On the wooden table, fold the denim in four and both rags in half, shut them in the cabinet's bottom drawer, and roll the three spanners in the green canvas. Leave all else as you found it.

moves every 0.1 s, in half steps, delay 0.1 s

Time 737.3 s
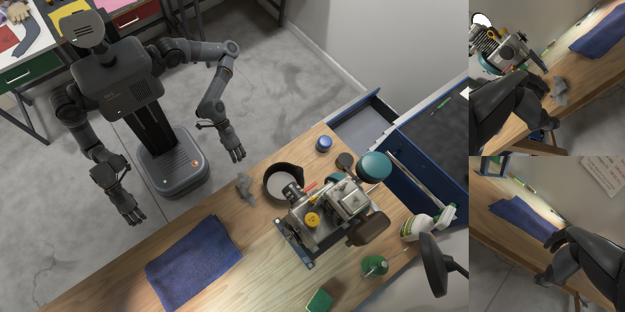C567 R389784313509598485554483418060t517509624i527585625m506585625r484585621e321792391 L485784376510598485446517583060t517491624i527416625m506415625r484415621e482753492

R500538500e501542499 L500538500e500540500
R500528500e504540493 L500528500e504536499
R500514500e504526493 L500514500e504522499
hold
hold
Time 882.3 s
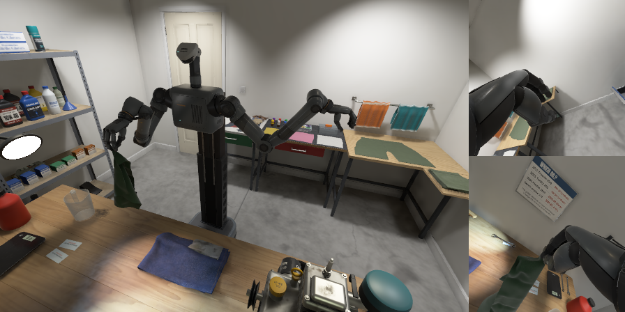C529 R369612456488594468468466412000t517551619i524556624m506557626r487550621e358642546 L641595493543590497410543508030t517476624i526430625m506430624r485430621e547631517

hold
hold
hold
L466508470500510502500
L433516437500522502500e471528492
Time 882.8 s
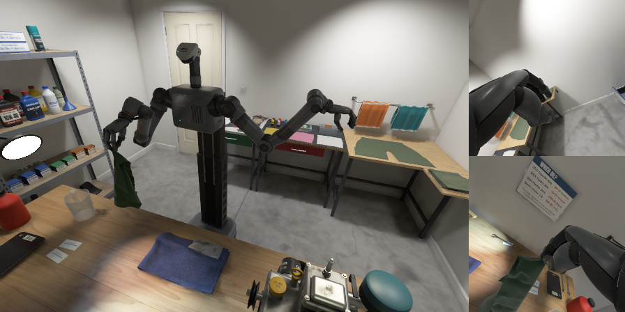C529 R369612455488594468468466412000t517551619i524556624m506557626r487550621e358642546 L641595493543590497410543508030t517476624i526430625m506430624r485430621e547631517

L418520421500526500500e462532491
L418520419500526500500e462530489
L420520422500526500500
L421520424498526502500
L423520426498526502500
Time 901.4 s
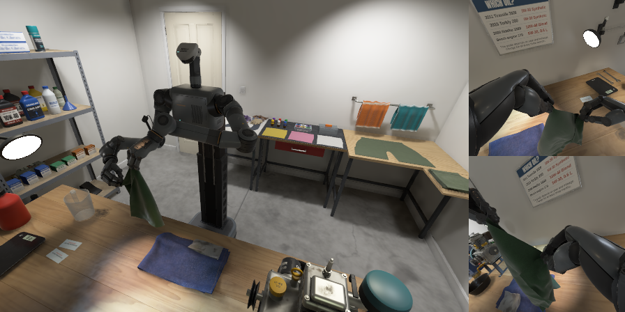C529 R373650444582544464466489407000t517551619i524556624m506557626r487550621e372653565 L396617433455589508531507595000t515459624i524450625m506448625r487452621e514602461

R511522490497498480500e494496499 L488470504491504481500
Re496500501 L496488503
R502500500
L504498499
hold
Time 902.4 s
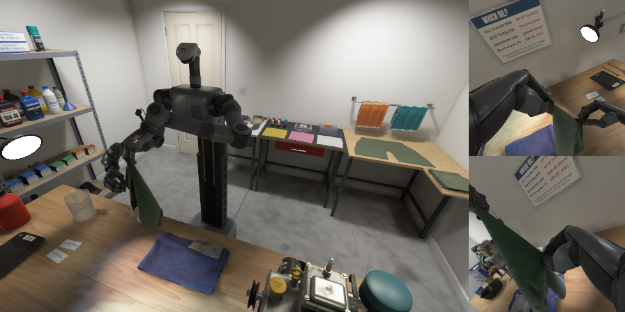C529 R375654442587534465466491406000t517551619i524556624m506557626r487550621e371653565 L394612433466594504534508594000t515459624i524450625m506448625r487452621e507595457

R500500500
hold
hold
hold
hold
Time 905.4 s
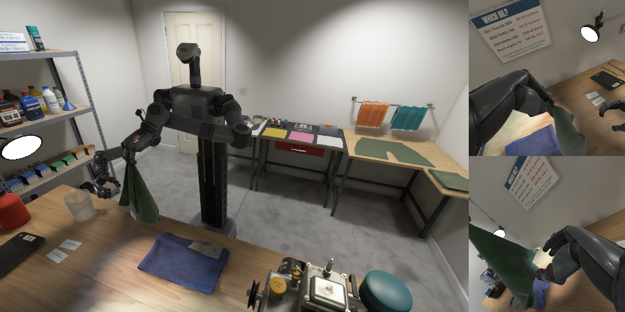C529 R352668453592521466466495406040t517519624i526575625m506575625r485576621e365651566 L394612433466594504534508594000t515458624i524450625m506448625r487452621e508595457

hold
hold
hold
hold
hold
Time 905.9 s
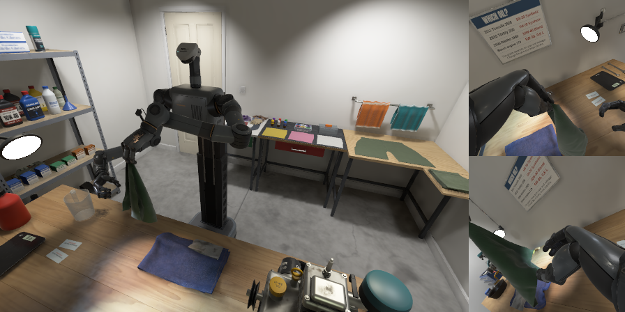C529 R352668453592521466466495406040t517519624i526575625m506575625r485576621e365651566 L394612433466594504534508594000t515458624i524450625m506448625r487452621e508595457

hold
hold
hold
hold
hold
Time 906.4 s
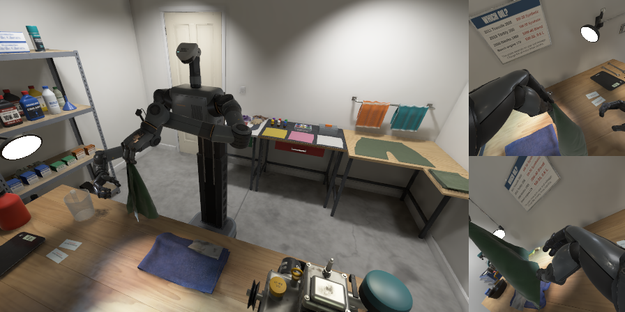C529 R352668453592521466466495406040t517519624i526575625m506575625r485576621e365651566 L394612433466594504534508594000t515458624i524450625m506448625r487452621e508595457

hold
hold
hold
hold
hold
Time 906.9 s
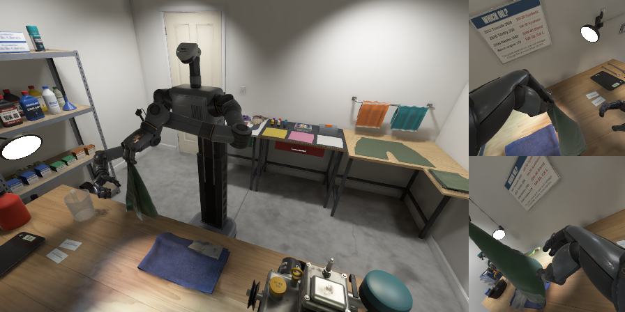C529 R352668453592521466466495406040t517519624i526575625m506575625r485576621e365651566 L394612433466594504534508594000t515458624i524450625m506448625r487452621e508595457

hold
hold
hold
hold
hold
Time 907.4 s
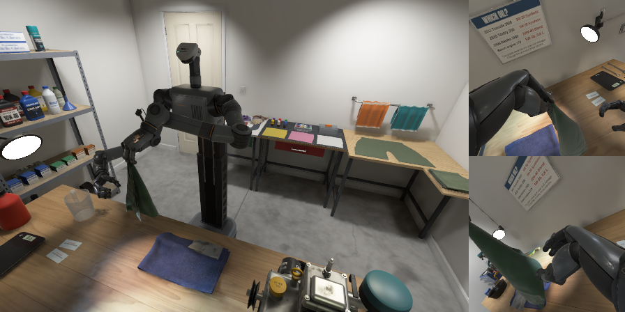C529 R352668453592521466466495406040t517519624i526575625m506575625r485576621e365651566 L394612433466594504534508594000t515458624i524450625m506448625r487452621e508595457

hold
hold
hold
hold
hold
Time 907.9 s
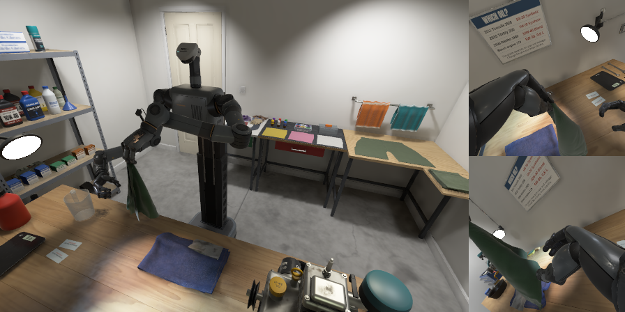C529 R352668453592521466466495406040t517519624i526575625m506575625r485576621e365651566 L394612433466594504534508594000t515458624i524450625m506448625r487452621e508595457

hold
hold
hold
hold
hold
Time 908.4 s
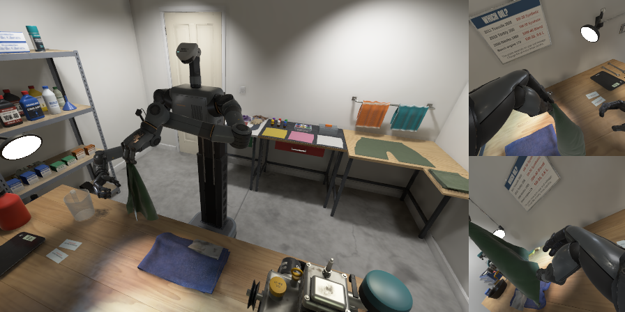C529 R352668453592521466466495406040t517519624i526575625m506575625r485576621e365651566 L394612433466594504534508594000t515458624i524450625m506448625r487452621e508595457

hold
hold
hold
hold
hold
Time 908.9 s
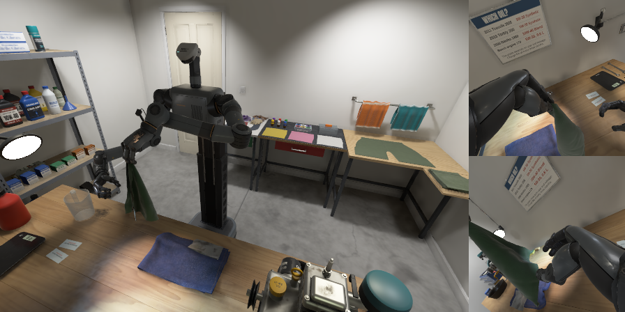C529 R352668453592521466466495406040t517519624i526575625m506575625r485576621e365651566 L394612433466594504534508594000t515458624i524450625m506448625r487452621e508595457

hold
hold
hold
hold
hold
hold
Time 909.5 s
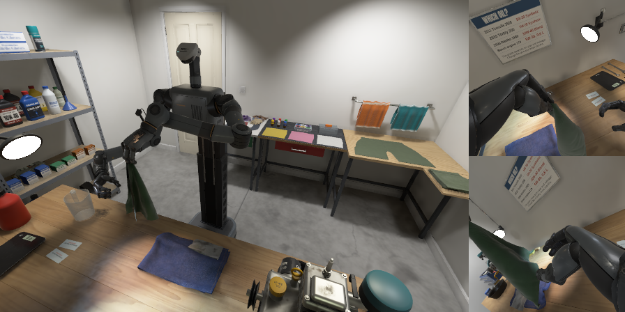C529 R352668453592521466466495406040t517519624i526575625m506575625r485576621e365651566 L394612433466594504534508594000t515458624i524450625m506448625r487452621e508595457

hold
hold
hold
hold
hold
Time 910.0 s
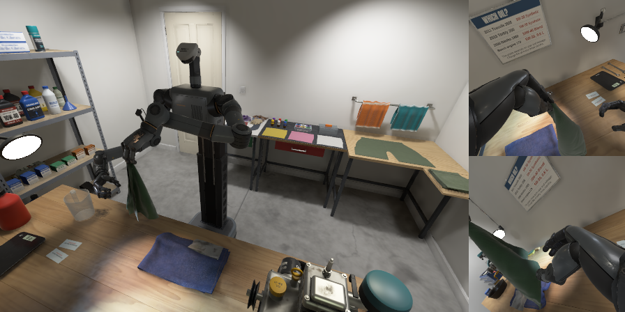C529 R352668453592521466466495406040t517519624i526575625m506575625r485576621e365651566 L394612433466594504534508594000t515458624i524450625m506448625r487452621e508595457

hold
hold
hold
hold
hold
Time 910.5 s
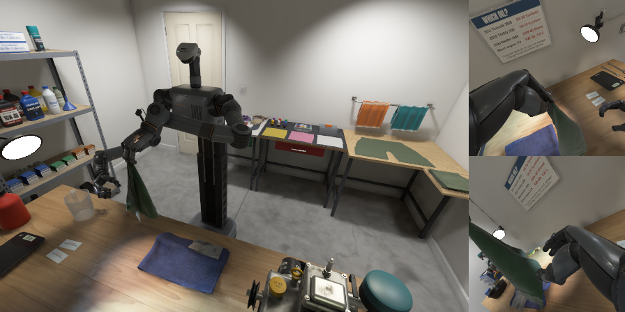C529 R352668453592521466466495406040t517519624i526575625m506575625r485576621e365651566 L394612433466594504534508594000t515458624i524450625m506448625r487452621e508595457

hold
hold
R502500498500498500500t500501500i500499500m500499500r500498500 L502500500498510500500
R504500497500498498500t500505500i500495500m500495500r500494500 L506500499498520500500
R505500495500496498500 L508500499500524500500
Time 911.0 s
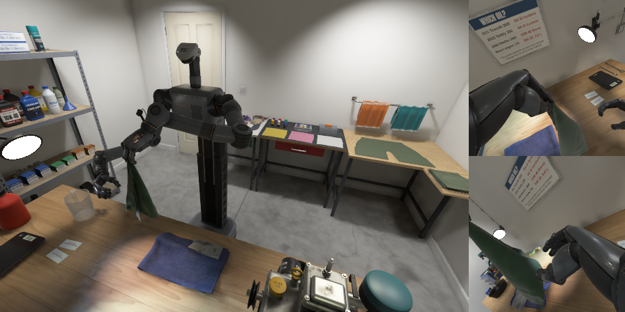C529 R352668453592521467467495406039t517519624i526575625m506575625r485575621e364651566 L394612433466594505538509592000t515458624i524450625m506448625r487452621e508595457

R507502495502496498500t500505500i500495500m500495500r500495500 L508500501502524500500
R506502497t500501500i500499500m500499500 L508500501500522500500
R506502497500498498500t500507498i500496499m500498499 L506500499500522500500
R506502497499496496500t500501500i500498500m500498500 L506500501500524500500
R506502497t500504500i500497500m500498500 L506498501500524500500
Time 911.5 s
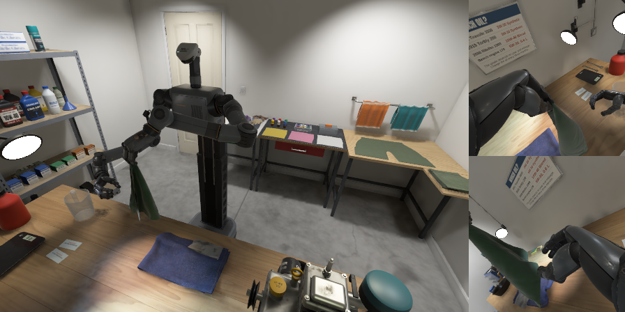C529 R354668452593519469470496405026t517526623i525568624m506569624r485569621e364650564 L396612433468594513557508581000t514458624i524451625m506448625r487452621e513594459

R505500495500498498500t501510498i500494499m500497499 L506500499500522500500
R505500495500496498500t500501500i500499500m500499500 L508500499500522500500
R506502497t499497500i500502500m500501500 L508500499500524500500
R504502497502496498500m500501501 L506498499500524500500
R506502497t500496501 L506500499500522500500
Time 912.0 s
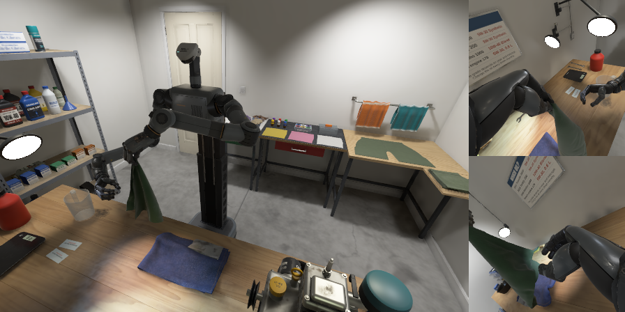C529 R356669451595516473473497404024t517527623i525567624m506568624r485569621e364650561 L398612433472594520575509565000t514458624i524451625m506448626r487452621e517593459

R505500495500498498500 L506500501500522500500
R505502495500498498500 L506500501500522500500
R506500497500496498500 L506498499500522500500
R506502497500496498500 L506500499500524500500
R504502497500496498500 L506500499502524500500e498494498
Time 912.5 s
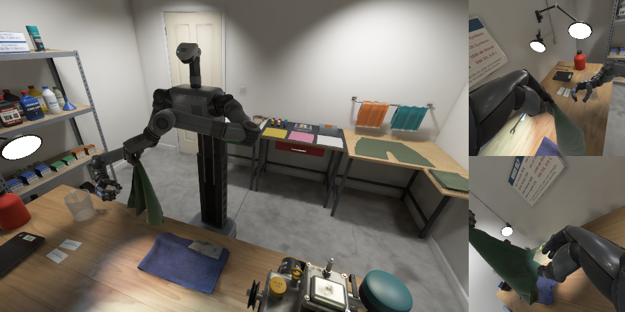C529 R357669450596514476476498403026t517526624i525568624m506568625r485569621e363649559 L400612433477594526588509548000t514458624i524451625m506447626r487452621e516593459

R505502495502496498500 L504500501502522500500
R505500495502498498500 L506500501500522500500
R506502497500498498500 L506500501500524500500
R506502497500498498500 L506500501500524500500
R506502497500496498500 L506498501500522500500
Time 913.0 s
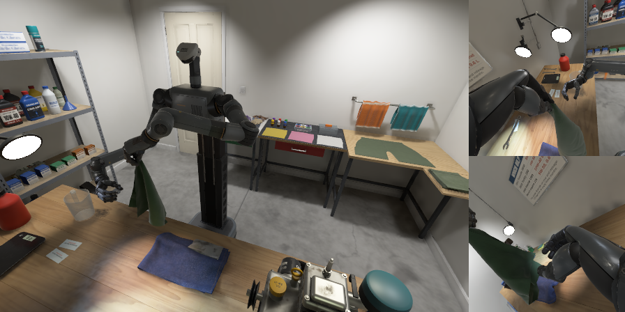C529 R359669449597513478478499402026t517526624i525568624m506568625r485569621e363648557 L402612434483594531596509527000t514458624i524451625m506447626r487452621e514592458

R506502497499496496500 L506500499500522500500
R505500495 L504500499500524498500
R505500495502498498500 L506500499500524498500
R504502497502496498500 L506500501500522500500
R504502497500496498500 L506500501500522500500
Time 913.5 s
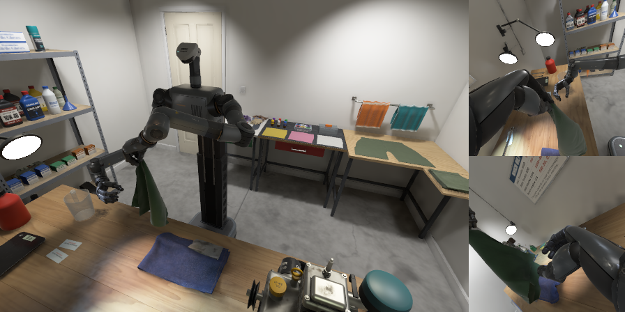C529 R360670448598510481481500402026t517526624i525568624m506568625r485569621e363648555 L404612434490594533599509506000t514458624i524451625m506447626r487452621e509593457

R506502497500496498500 L506500501500524500500
R506502497 L504500501500522500500
R504500497 L502500502500514500500
hold
L502498500
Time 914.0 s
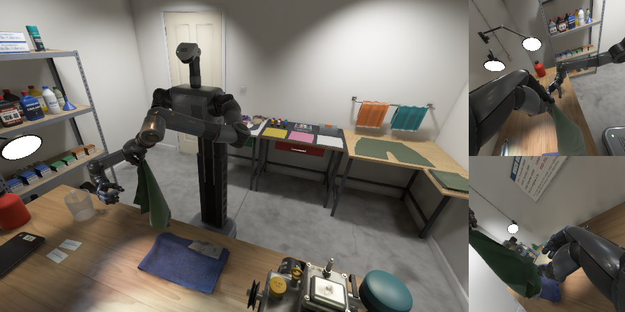C529 R361670447598509483483500401026t517526624i525568624m506568625r485569621e363647553 L405612434495594535599509491000t514458624i524451625m506447626r487452621e505593456

hold
hold
hold
hold
hold
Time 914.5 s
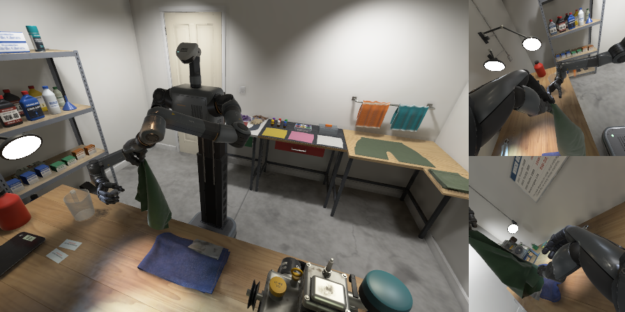C529 R361670447598509483483500401026t517526624i525568624m506568625r485569621e363647553 L405612434495594535599509491000t514458624i524451625m506447626r487452621e505593456

hold
hold
hold
hold
hold
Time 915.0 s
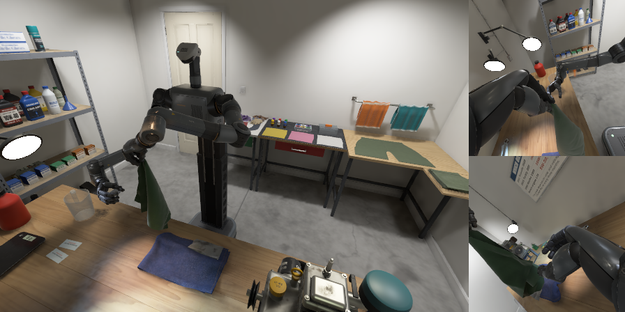C529 R361670447598509483483500401026t517526624i525568624m506568625r485569621e363647553 L405612434495594535599509491000t514458624i524451625m506447626r487452621e505593456

hold
hold
hold
hold
hold
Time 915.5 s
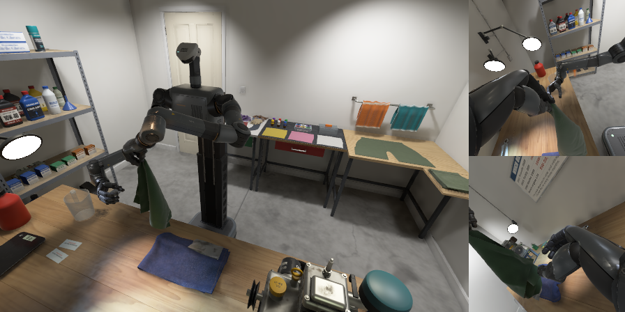C529 R361670447598509483483500401026t517526624i525568624m506568625r485569621e363647553 L405612434495594535599509491000t514458624i524451625m506447626r487452621e505593456

hold
hold
hold
hold
hold
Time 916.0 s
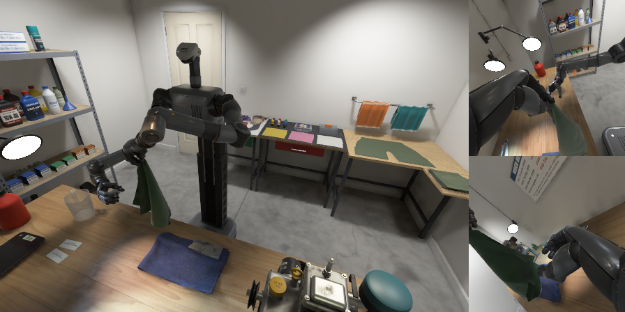C529 R361670447598509483483500401026t517526624i525568624m506568625r485569621e363647553 L405612434495594535599509491000t514458624i524451625m506447626r487452621e505593456

hold
hold
hold
hold
hold
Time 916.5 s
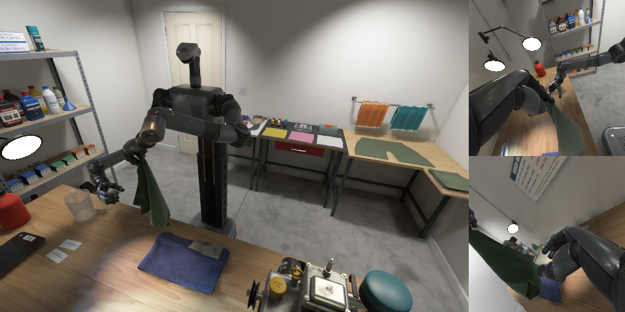C529 R361670447598509483483500401026t517526624i525568624m506568625r485569621e363647553 L405612434495594535599509491000t514458624i524451625m506447626r487452621e505593456

hold
hold
hold
hold
hold
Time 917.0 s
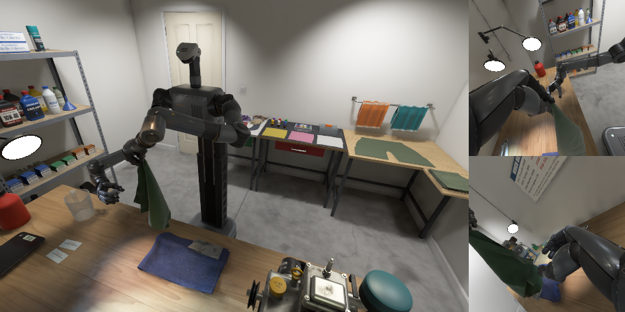C529 R361670447598509483483500401026t517526624i525568624m506568625r485569621e363647553 L405612434495594535599509491000t514458624i524451625m506447626r487452621e505593456

hold
hold
hold
hold
hold
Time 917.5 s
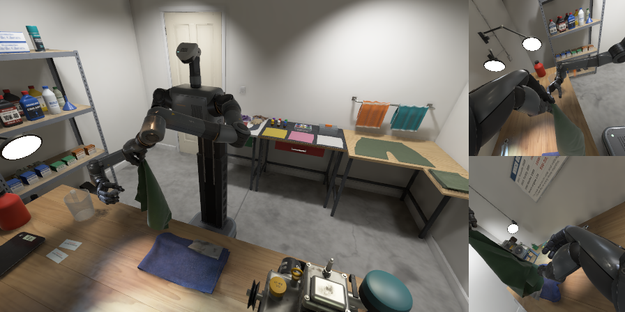C529 R361670447598509483483500401026t517526624i525568624m506568625r485569621e363647553 L405612434495594535599509491000t514458624i524451625m506447626r487452621e505593456

hold
hold
R511500494500498498500
R523502491
R527502488500498498500
R527502488499498496500
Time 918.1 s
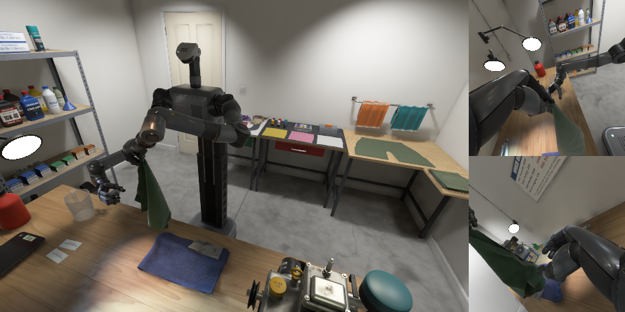C529 R364670446598508484484500401026t517526624i525568624m506568625r485569621e364647552 L405612434495594535599509491000t514458624i524451625m506447626r487452621e505593456

R526502486499498496500
R527502488
R525500488500498498500
R527500488e499498494
R527500488499498496500e492496497
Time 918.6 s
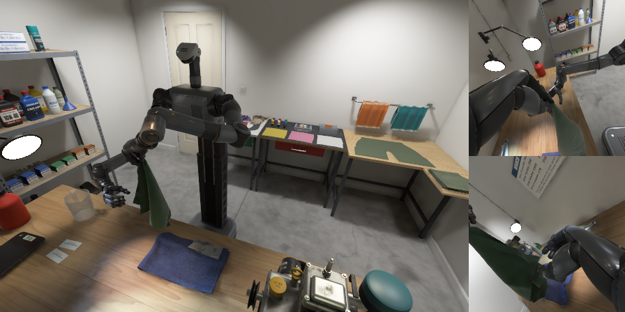C529 R371671443599505486486500401026t517526624i525568624m506568625r485569621e366647549 L405612434495594535599509491000t514458624i524451625m506447626r487452621e505593456

R525502488
R527502492
R534502495
R534500495e505504507
R534500495e495500509
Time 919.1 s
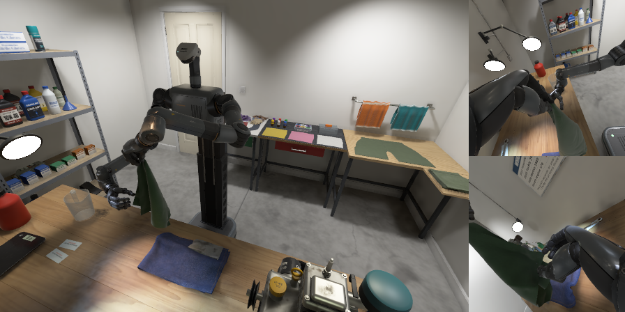C529 R378671440599503487487500401026t517526624i525568624m506568625r485569621e367648549 L405612434495594535599509491000t514458624i524451625m506447626r487452621e505593456

R532502498e499502508
R532502498
R520500497
R508500499
hold
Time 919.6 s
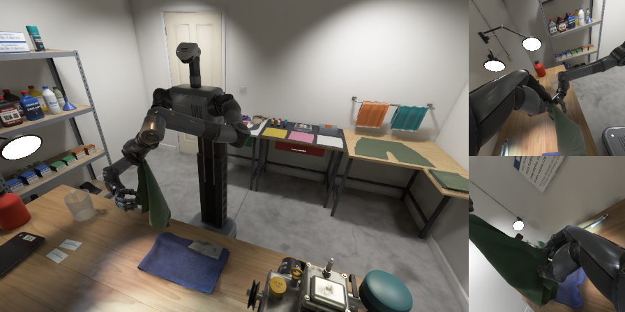C529 R386672439599503487487500401026t517526624i525568624m506568625r485569621e368648551 L405612434495594535599509491000t514458624i524451625m506447626r487452621e505593456

hold
hold
hold
hold
hold
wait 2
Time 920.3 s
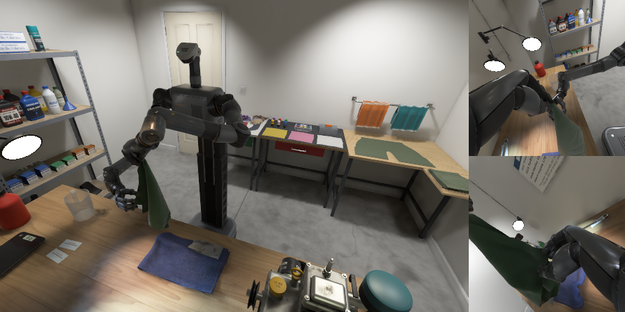C529 R386672439599503487487500401026t517526624i525568624m506568625r485569621e368649551 L405612434495594535599509491000t514458624i524451625m506447626r487452621e505593456

hold
hold
hold
hold
hold
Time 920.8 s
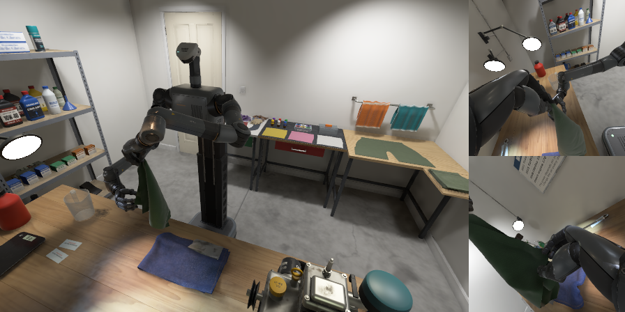C529 R386672439599503487487500401026t517526624i525568624m506568625r485569621e368649551 L405612434495594535599509491000t514458624i524451625m506447626r487452621e505593456

hold
hold
hold
hold
hold
R488498500t500497500i500503500m500503500r500502500
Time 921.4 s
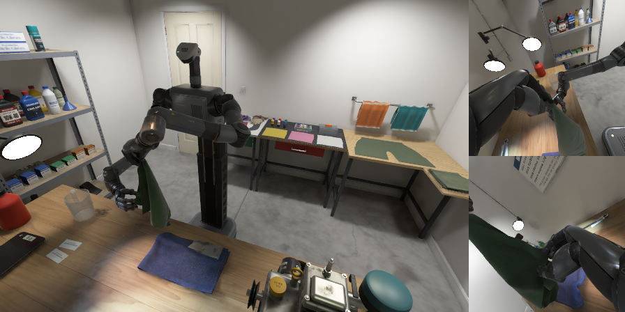C529 R386672439599503487487500401026t517526624i525568624m506568625r485569621e368649551 L405612434495594535599509491000t514458624i524451625m506447626r487452621e505593456

R476498499t500492500i501508500m500508500r499508500
R471498498r499507500
R471498498
R473498498
R474498500
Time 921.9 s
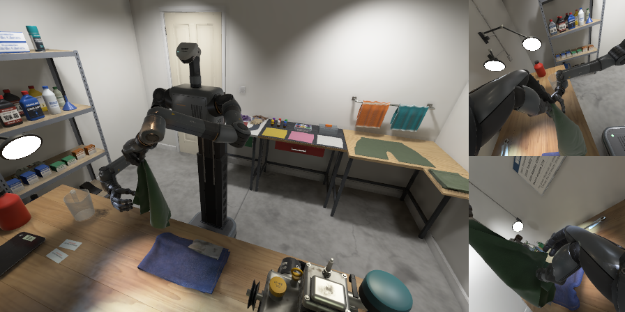C529 R381671439599503487487500401040t517518624i526575624m506575625r485576621e366647549 L405612434495594535599509491000t514458624i524451625m506447626r487452621e505593456

R471498498
R473498498
hold
R496500501
hold
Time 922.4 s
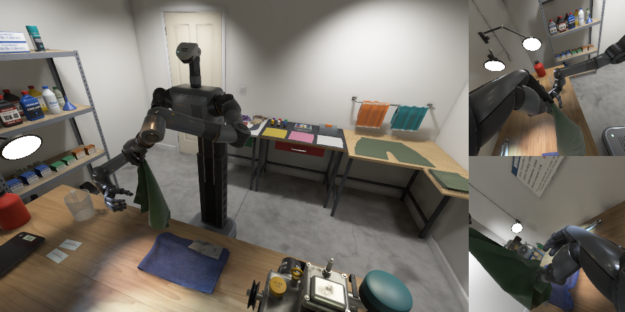C529 R374671438599503487487500401041t517518624i526576624m506576625r485576621e363645547 L405612434495594535599509491000t514458624i524451625m506447626r487452621e505593456

hold
hold
hold
hold
hold
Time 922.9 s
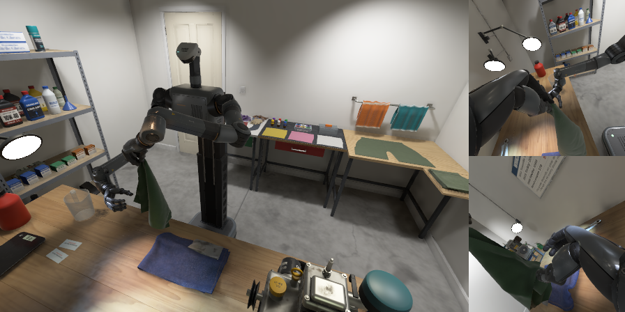C529 R374671438599504487487500401041t517518624i526576624m506576625r485576621e363645547 L405612434495594535599509491000t514458624i524451625m506447626r487452621e505593456

hold
hold
hold
hold
hold
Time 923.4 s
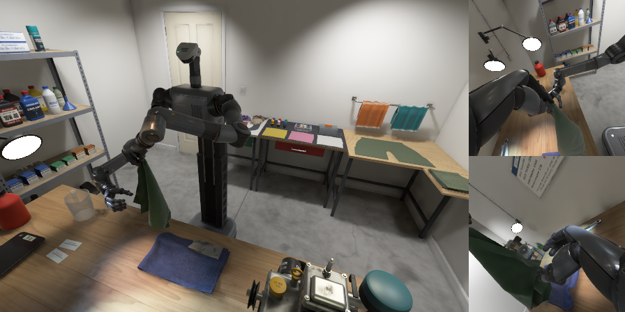C529 R374671438599504487487500401041t517518624i526576624m506576625r485576621e363645547 L405612434495594535599509491000t514458624i524451625m506447626r487452621e505593456

hold
hold
hold
hold
hold
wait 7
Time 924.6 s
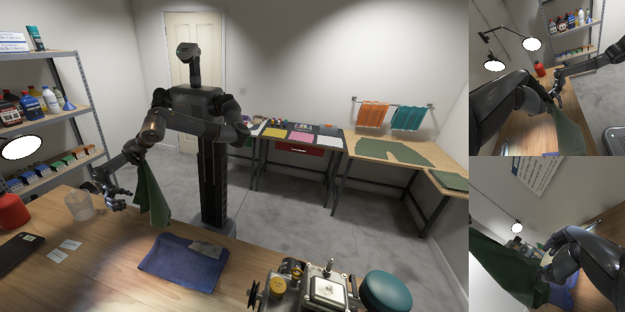C529 R374671438599504487487500401041t517518624i526576624m506576625r485576621e363645547 L405612434495594535599509491000t514458624i524451625m506447626r487452621e505593456

hold
hold
hold
hold
hold
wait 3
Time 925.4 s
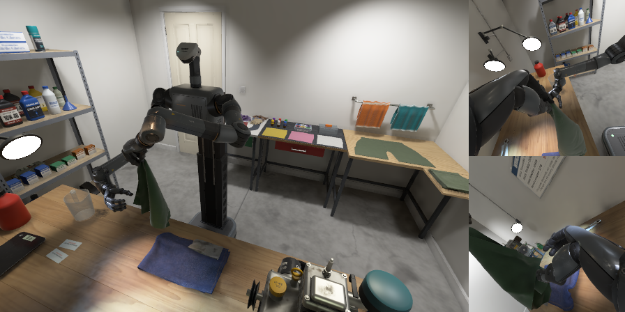C529 R374671438599504487487500401041t517518624i526576624m506576625r485576621e363645547 L405612434495594535599509491000t514458624i524451625m506447626r487452621e505593456

hold
hold
hold
hold
hold
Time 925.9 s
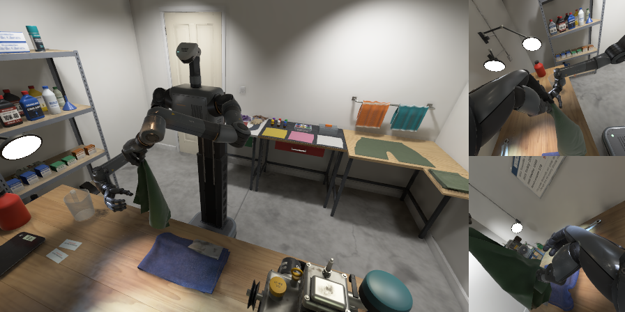C529 R374671438599504487487500401041t517518624i526576624m506576625r485576621e363645547 L405612434495594535599509491000t514458624i524451625m506447626r487452621e505593456

hold
hold
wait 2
R505500491500492500500t500498500i500501500m500502500r500502500
R512500484500486500500i500502500
R515500480500484500500
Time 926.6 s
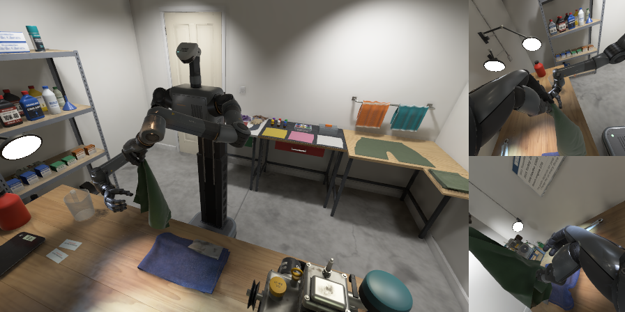C529 R375671437599503490490500400043t517517624i526576624m506577625r485577621e363644545 L405612434495594534599509491000t514458624i524451625m506447626r487452621e505593456

R516502482500484500500
R521500489
R528500498
R531500504
R531498502
